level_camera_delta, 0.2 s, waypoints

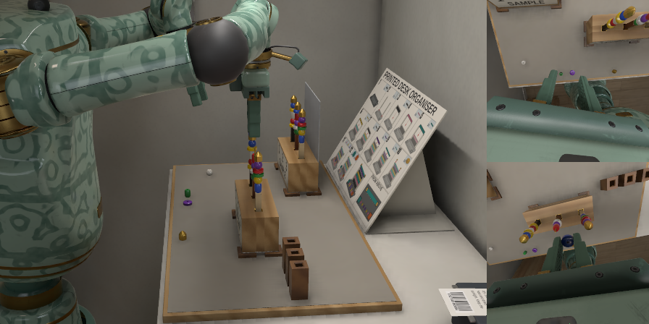R 16 364 1197, 0 100 -1, 8 -1 -100, 19. L -100 354 1401, 25 97 -5, -22 1 -98, 36. Camera 1412, 0 34 94, 100 1 0

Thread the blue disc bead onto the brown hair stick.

R503503523501500499481 L500500500500500501500
